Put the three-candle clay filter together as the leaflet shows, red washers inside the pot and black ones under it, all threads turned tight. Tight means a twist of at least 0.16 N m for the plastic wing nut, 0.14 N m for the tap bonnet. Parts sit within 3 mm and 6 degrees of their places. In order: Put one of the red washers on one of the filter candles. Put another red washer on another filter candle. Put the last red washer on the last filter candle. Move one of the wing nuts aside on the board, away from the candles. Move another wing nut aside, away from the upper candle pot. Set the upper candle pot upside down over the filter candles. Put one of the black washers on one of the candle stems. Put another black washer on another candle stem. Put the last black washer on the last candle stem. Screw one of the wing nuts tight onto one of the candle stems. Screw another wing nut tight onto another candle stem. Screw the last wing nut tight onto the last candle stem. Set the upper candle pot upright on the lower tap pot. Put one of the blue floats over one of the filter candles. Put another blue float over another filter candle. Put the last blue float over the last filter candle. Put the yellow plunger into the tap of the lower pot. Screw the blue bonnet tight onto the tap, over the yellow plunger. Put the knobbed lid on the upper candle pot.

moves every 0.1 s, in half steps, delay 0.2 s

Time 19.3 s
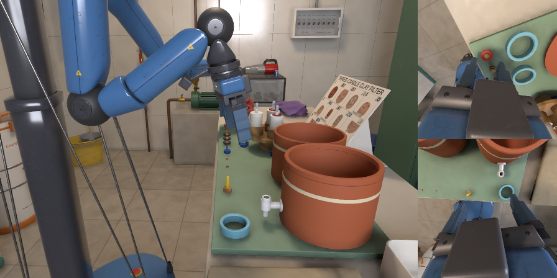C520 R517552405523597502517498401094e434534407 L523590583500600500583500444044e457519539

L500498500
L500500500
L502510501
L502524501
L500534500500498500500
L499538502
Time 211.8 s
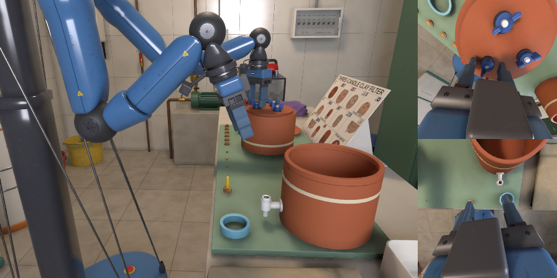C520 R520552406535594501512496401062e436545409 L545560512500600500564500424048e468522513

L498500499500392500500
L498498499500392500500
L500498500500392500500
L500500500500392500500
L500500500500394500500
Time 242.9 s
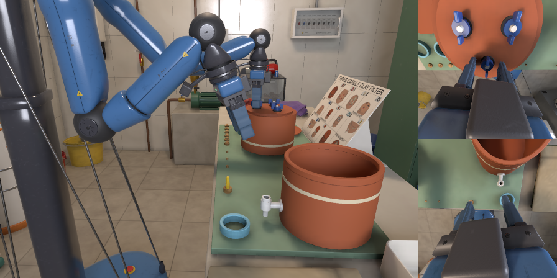C520 R521552407536593501514496401062e435545409 L545559512500600500474500403048e468522513

R519516541494472480500 L477474499508512481500
R520516542494470477500 L466486501509516482500
R522516543494470477500 L461494501513518480500
R522516543492472476500 L461498501514518475500
R525516543490474475500 L463498502515518474500
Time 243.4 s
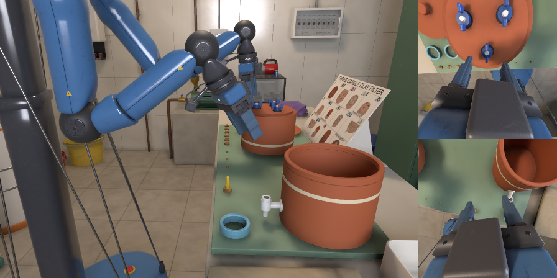C520 R526557417551586508536487408062e427545409 L539553512517598506465511407062e459529512

R522516543489474476500 L465498506518518473500
R522516543489474476500 L468498512519518472500
R522516543489474473500 L471498522518518473500
R522516543487474472500 L477500528519518474500
R522516543486476474500 L484502532520516473500
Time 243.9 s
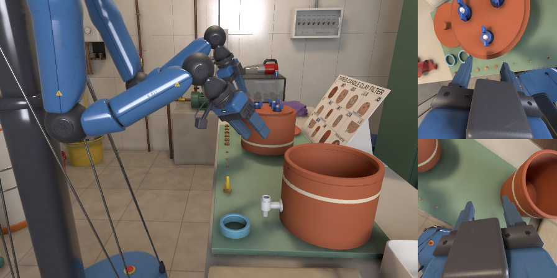C520 R533561429566573515553468422062e420544407 L530552514544589515455536418062e438540511

R522514543486478474500 L492510531522516474500
R522514543484480473500 L499520528522514474500
R522516543483480472500 L507528526524514475500
R522516543483480472500 L510532525524514475500
R521516540483482472500 L511534524525512473500
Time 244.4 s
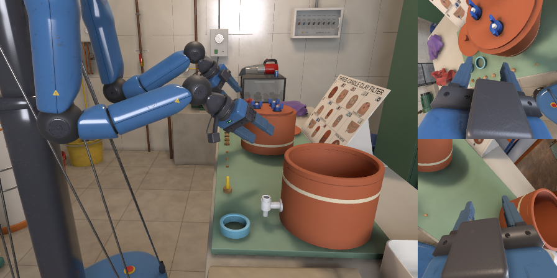C520 R539566442579557521557444440062e417544405 L527555522567571523456563435062e416544514

R521516540483484472500 L511534524525510473500
R520514542483484472500 L511532524526510474500
R520514542481486471500 L509532523526510474500
R521514540481488471500 L509534523525508476500
R520514542480490472500 L509532523527506477500
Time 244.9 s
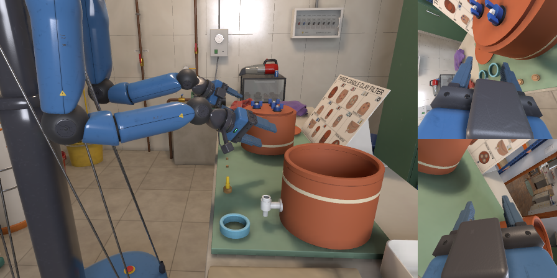C520 R545570453588539527547421461062e420544404 L530564529584546529468585459062e402545515

R516512537483492475500 L507528519524504478500
R514510530485492478500 L506524516519504482500
R512508525486494481500 L504518512517504485500
R509508523488496485500 L504516512516502487500
R508508520490496486500 L504514512515500488500
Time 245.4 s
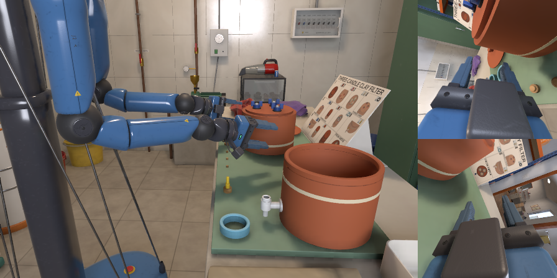C520 R550574463593521530528406479062e426545407 L532572534592521532485597480062e399544514

R510506518488496485500 L505512510514500490500
R512506522488498482500 L508514510514502490500
R512508525488498482500 L512514508515502488500
R515508531486496481500 L517512507512500489500
R521510538485498478500 L522508503508500491500
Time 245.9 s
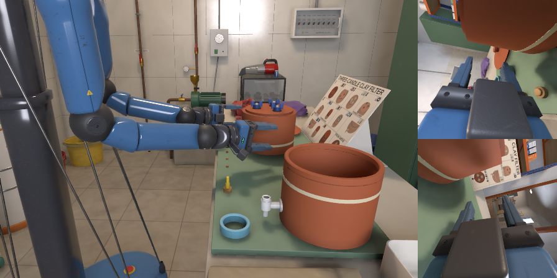C520 R553576469595511531514401491062e432545410 L534576537594507533495600495062e403545514

R522506536489498483500 L517504499
R519502526494498491500
R510500514 L500500500
L500498500
hold
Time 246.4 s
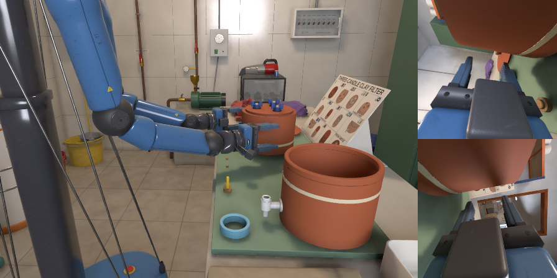C520 R558578478595500532500400500062e442544417 L538578537595500533500600500062e409545515

hold
R514500504 L514500504
R529500510 L529500510503500499500
R545500515 L543500514
R551502517 L549502516
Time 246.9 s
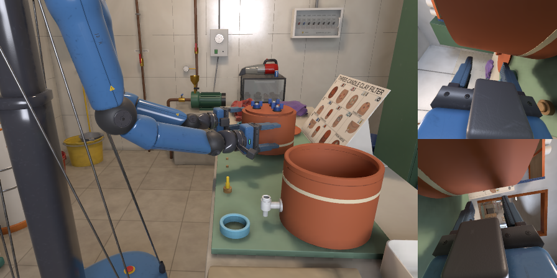C520 R560578479595500532500400500062e444543419 L540578538595500533500600500062e411545515

R542500513 L539500514
R523500508 L524500506
R505498510 L512498496
R495498516 L505498484
R491498521 L504500479
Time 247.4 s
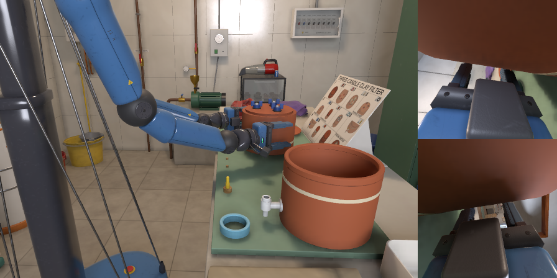C520 R570578482595500532500400500062e455540425 L550578541595500533500600501062e422544516

R492500523 L507500478
R494500524 L507500478
R491498532500496500500 L511498472
R491494532 L513492470
R490486534499494497500 L513484470501508498500
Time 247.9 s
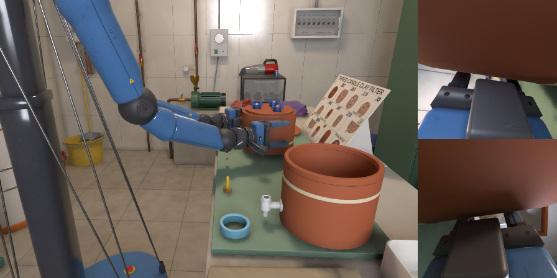C520 R569578485595500530500400500062e455539427 L550578539594499535501600500062e423543515

R490470534501494496500 L511470469
R490454534 L511454469502506497500
R488438533 L511438469
R488428533 L511428469502506497500
R488426533499494497500 L511426469500506500500
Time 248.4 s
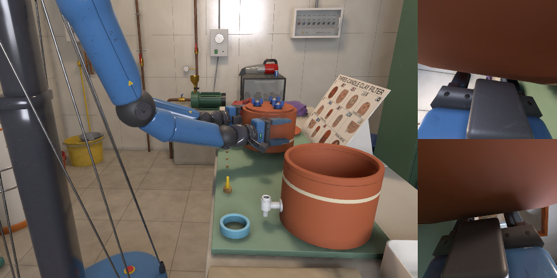C520 R569575485595501530501400500062e453540425 L550575539594500535500600500062e421544515

R488428533497494501500 L511428469499506502500
R488432533499494502500 L512434467499508504500
R487438534498494503500 L509438468499508504500
R485440533497494505500 L506444468498508506500
R484442532497492505500 L508444469497508508500
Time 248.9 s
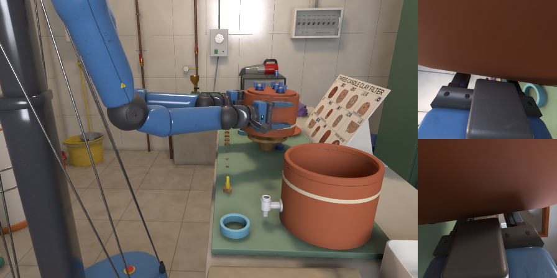C520 R570561485595506529506400501062e449542422 L551560539593505536495600499062e417544515

R486442532497492508500 L508444469496508509500
R489442528496494509500 L510444471495508511500
R490440529495494516500 L510444471493508517500
R490442529493492522500 L510444471492508523500
R490446527491492525500 L509446465491508525500
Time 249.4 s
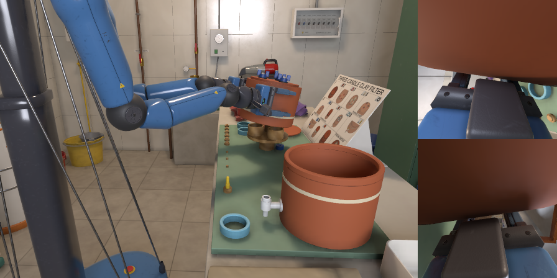C520 R570552485593522528521402507061e449542422 L551552539591521535480598494062e417544515

R489450521491492525500 L509452458490506527500
R487460508491492525500 L507460442490506527500
R488468497491492525500 L506468430490506527500
R485476486491490528500 L502474417490506527500
R484480477491488528500 L500480409488504526500
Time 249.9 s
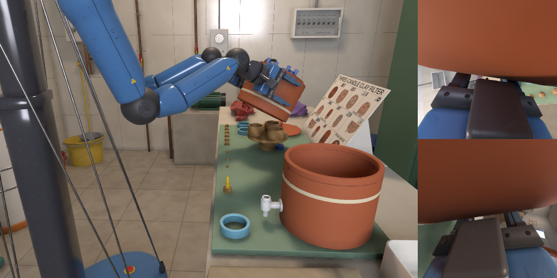C520 R570545482581552525549415517061e456539426 L551545536580551532451586483062e428543515

R483486475491488528500 L499488406488504526500
R483494475491488528500 L499492406487506527500
R482506476491488528500 L496502407487506527500
R482514476491488528500 L496510407485504526500
R483522475491488528500 L496518407485506526500
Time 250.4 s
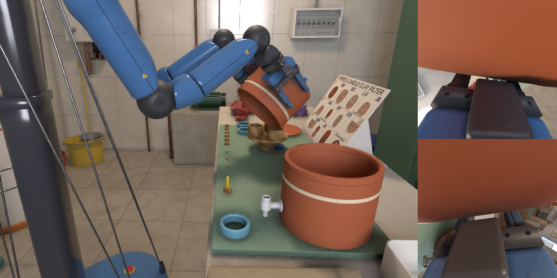C520 R570546467560577521572436528061e467535426 L549546520558577527428564472062e442538511

R481526474490488529500 L498520405484506525500
R481528474492488531500 L496524407482504527500
R481530474492488531500 L498522408482504527500
R481536474492488531500 L498528408482504524500
R480542472493488529500 L498534408480504523500
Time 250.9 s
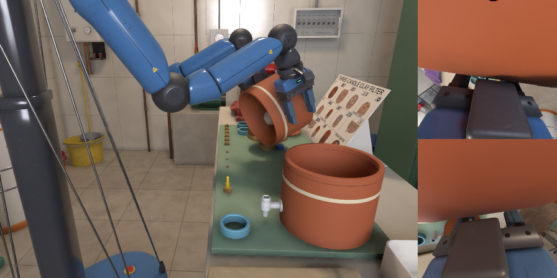C520 R569557451533594511586465538061e477531423 L546557503530594517414535462061e453532506

R480546475493488529500 L497540410480504523500
R482548481494488527500 L500542416481502521500
R481544492497490522500 L502536427484502513500
R482538502502492516500 L505528438487504508500
R483526515503492509500 L507518452490504501500
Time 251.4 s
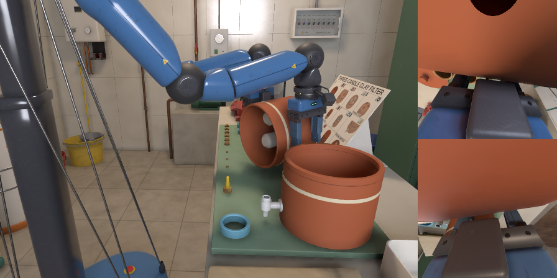C520 R568572436506600499590495543061e486525421 L543574487503600505410505457061e463525502

R484516525 L510508463
R485508531 L513498470
R485508531 L514498471494506494500
R488510526 L513498477
R493510517508494505500 L508498484495504497500
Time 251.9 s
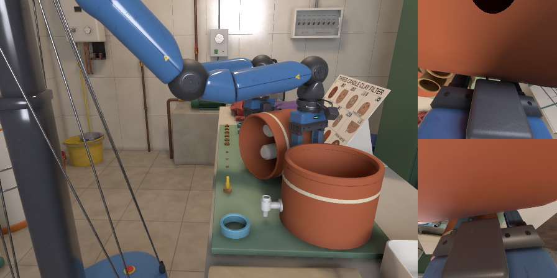C520 R567579433502600497590500544061e488523420 L542580484499600503410500456061e465523501

R497508508507496504500 L502498494
R501506498 L496500507497502498500
R504504493503498502500 L492500516
R508500488 L491498521498500499500
L494498513
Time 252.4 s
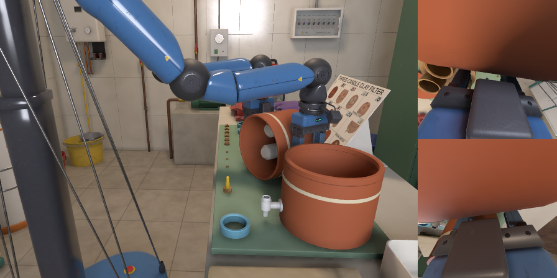C520 R568580432500600500590500545062e489523419 L542580484500600500410500456062e464524502

R501498496500500500500
hold
hold
L500500500
hold
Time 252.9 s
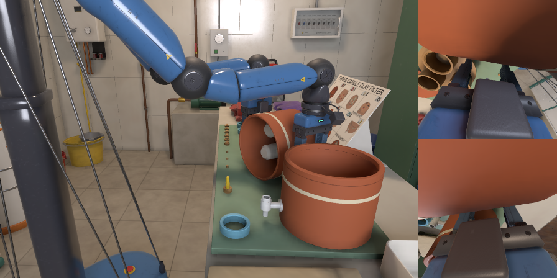C520 R569580431500600500590500545062e490522418 L541580487501600500410501456062e462526503

R496496495 L494496501
R489492488 L486492503
R480482480499500497500 L476478501499500497500
R464466474502500494500 L463458498498500492500
R445452474502500489500 L457436496495500485500
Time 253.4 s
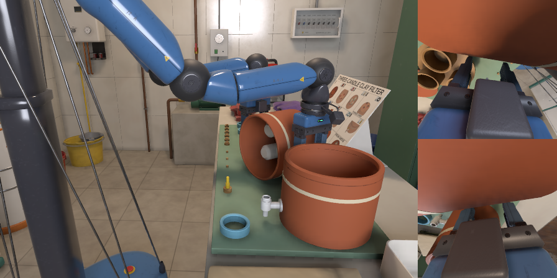C520 R567579429500600500590500545062e489523418 L539579487501600500410501456062e461527503

R432442477501500484500 L459416493494500480500
R427438481500500481500 L463406490495500475500
R429438484502500482500 L466408490493500474500
R439448487503500485500 L472422491493500478500
R458464491500500488500 L483444493495500485500
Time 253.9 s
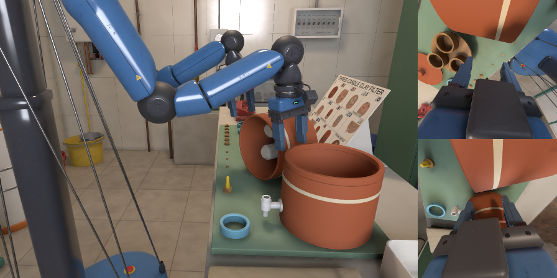C520 R551565422515599501589486544062e471535414 L529558485520598495412516456062e448535505

R477480495 L493466496498500492500
R491492499501500498500 L498486499499500497500
hold
hold
hold
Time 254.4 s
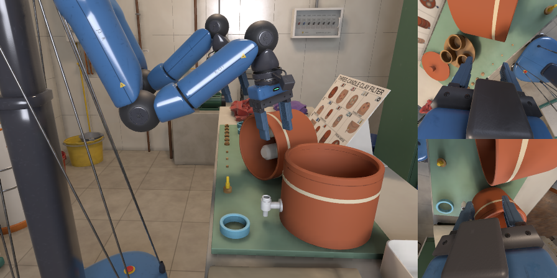C520 R543558421522597503587479544062e460540412 L525547484530595492414524455062e444537505

B500499497
B501497488
B502494475
B503491462
B504488450
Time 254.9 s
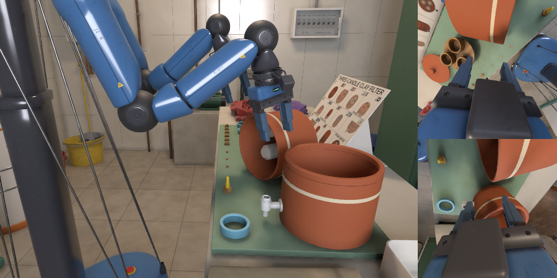C520 R542557417522597502588479542062e460539411 L526547480530595491413523457062e445537504

B505486441
B505485434
B505484430
B506483428
B506483430
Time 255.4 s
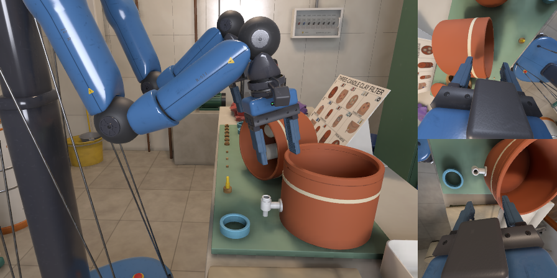C520 R534558379522598497595479522062e453539393 L532548445527595485405523478062e457537487

B505485434
B504487441
R499498502 B504489451
B503491463
B502494475
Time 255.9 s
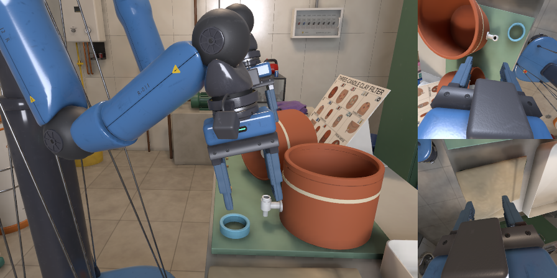C520 R514558340521598492598479497062e439539373 L529548404523595479403523502062e467537463

B501498489
hold
hold
hold
hold
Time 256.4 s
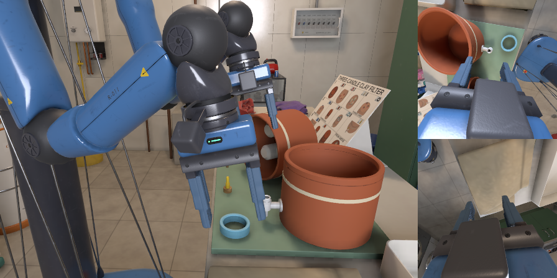C520 R508558332520597491597479491062e433539368 L526547395521595478403524508062e468537456

hold
R503498509503502495462 L498502506503500495462
R509496527505504492500 L498508521507498490500
R516494549512506486500 L498514537513496484500
R522490565516510479500 L497516548516496479500
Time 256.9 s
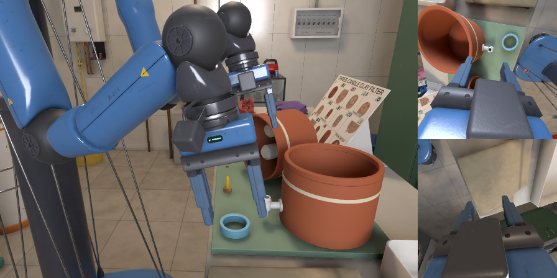C520 R508557333522597492597477490062e433540368 L526548396524595479404526508062e468537456

R525488571520512477500 L497520555518496476500
R527488575521510475500 L496522557520494473500
R528490578524510475500 L496522557521494471500
R528488578524510475500 L496520557521494471500
R528486578524510475500 L496520557520494473500
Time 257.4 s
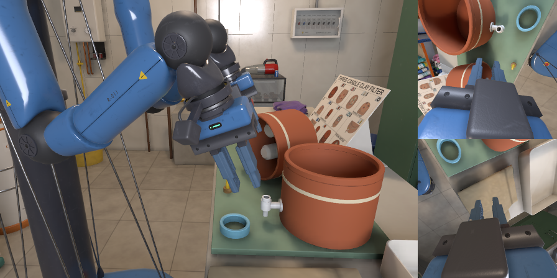C520 R515555352541591505589461476024e427542373 L525553410545589496411545509024e458542464

R528486578525510476500 L495520559520494473500
R528486578524510478500 L495518559521494471500
R528486578526510479500 L495520559521494471500
R528486578527508477500 L496520557519496472500
R526486577527508477500 L494518556519496472500
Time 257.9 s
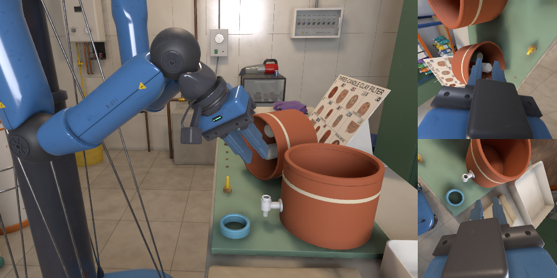C520 R523551374561577519576451457024e419544378 L524559426567573516426565516024e446545478

R525490579527508477500 L493518558520494473500
R526492577527506477500 L493518558520494473500
R526492577529506478500 L494516556520494470500
R526496574528506480500 L493516555520496470500
R524504569528504480500 L493516555519496472500
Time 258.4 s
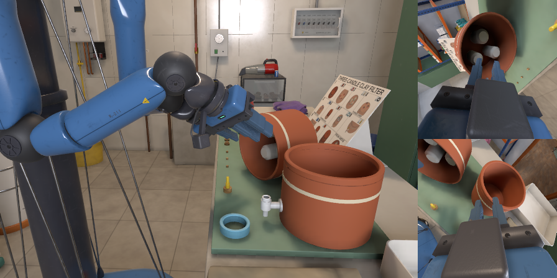C520 R530548396577556531561450439024e411545381 L522564442582548531444578527024e437544493

R522516565529504478500 L493516555519494472500
R519534555529502478500 L490516556520494473500
R514546545528500480500 L491516554520496473500
R510550533525502483500 L496512546515496477500
R507548526523502484500 L501510534511496483500
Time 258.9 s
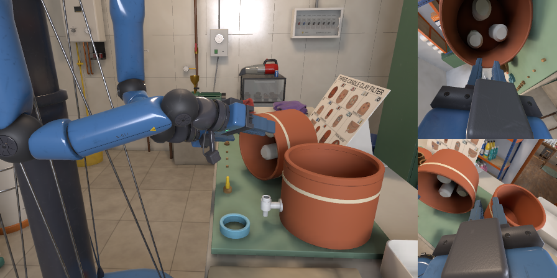C520 R536553414586530540550459424024e407545382 L520569458590517541465585540024e433542503

R507542522519500486500 L502508525508498488500
R506534516515500491500 L502504518505498492500
R505528515513500492500 L504502512503498495500
R507524514512500493500 L504500508
R510522514512500493500 L504500505501500498500
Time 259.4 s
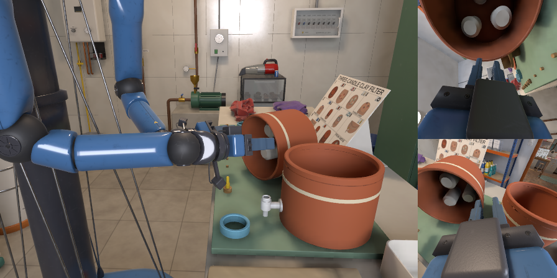C520 R538564420589511543545468416024e407545382 L521571466590501544476585547024e430541504

R511522517510500492500 L502500504
R512518515509500494500
R513512513508500496500 L502500501
R509508508 L502500501473500487500
L500500500436500470500
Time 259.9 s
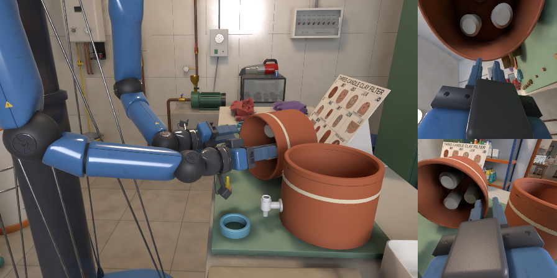C520 R541570424590501544543474413024e413544383 L521571467590500544477585548024e430541504

L498500499418500461500
L498498499415500459500
L500498500413500457500
L500500500413500457500
L500500500413500457500
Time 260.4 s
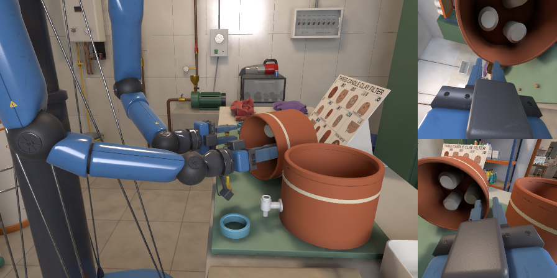C520 R542571425590500544542474413024e415544384 L521571467590500544507599486024e430541504

L500500500413500457500
L500500500413500457500
L500500500413500457500
L500500500438500471500
hold
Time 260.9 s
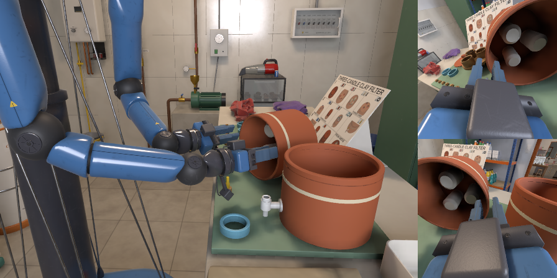C520 R542571425590500544543474413024e415544384 L521571467590500544539546420024e430541504

L500500500497500498500
hold
R502498501 L500498500
R511498505 L508498505
R523500513 L523500513
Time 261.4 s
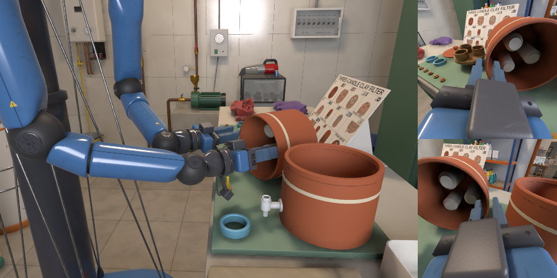C520 R542571425590500544543474413024e415544384 L522571467590500544543526413024e430541504

R539500521 L540500519
R555500526 L555498526500502500500
R562500529 L560498529
R558500528 L558500528
R544500524 L546500521
